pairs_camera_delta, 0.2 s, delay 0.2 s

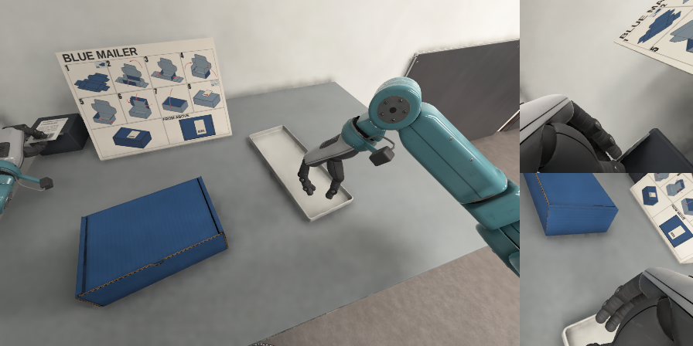R 135 41 473, 11 84 54, -84 -20 49, 26, tips 15 27 125, 21 67 126, 4 68 125. L -635 -98 609, -22 -26 94, 13 95 29, 3, tips 15 -36 125, 21 -54 126, 4 -55 126. Base. Head 0 48. Camera 467, 0 -67 -75

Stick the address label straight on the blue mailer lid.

R: position x=+0 y=+0 z=+0 grip=+1 thumb thumb_x=+0 thumb_y=+0 thumb_z=+0 middle middle_x=+0 middle_y=+0 middle_z=+0 | L: position x=+0 y=+0 z=+1 rotation rx=-0.1 ry=+0.0 rz=+0.0 grip=-3 thumb thumb_x=+1 thumb_y=-12 thumb_z=-4 index index_x=-1 index_y=+5 index_z=-3 middle middle_x=+0 middle_y=+5 middle_z=-2 | base forward=+0 left=+0 turn_left=+0.0
